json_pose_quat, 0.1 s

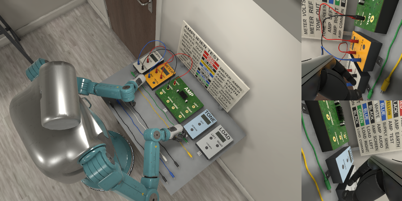R 453 -298 84, 20 -54 -82, 98 14 15, 6, tips 15 32 124, 15 61 126, 6 44 74. L 451 138 84, 6 63 -78, -100 0 -8, 5, tips 15 -32 124, 16 -62 126, 7 -43 74. Base. Camera 156 -425 1348, 21 30 -93, 81 -58 0
{"right": {"position": [0.453, -0.298, 0.084], "rotation": [0.267, 0.641, 0.706, -0.137], "gripper": 0.006, "thumb": [0.015, 0.032, 0.124], "index": [0.015, 0.061, 0.126], "middle": [0.006, 0.044, 0.074]}, "left": {"position": [0.451, 0.138, 0.084], "rotation": [0.260, -0.678, 0.656, 0.208], "gripper": 0.005, "thumb": [0.015, -0.032, 0.124], "index": [0.016, -0.062, 0.126], "middle": [0.007, -0.043, 0.074]}, "base": [0.000, 0.000, 0.000]}

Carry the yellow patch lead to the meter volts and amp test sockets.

{"right": {"position": [0.451, -0.324, 0.073], "rotation": [0.290, 0.644, 0.675, -0.216], "index": [0.015, 0.062, 0.126], "middle": [0.006, 0.043, 0.074]}, "left": {"position": [0.448, 0.130, 0.072], "rotation": [0.282, -0.662, 0.649, 0.246]}}
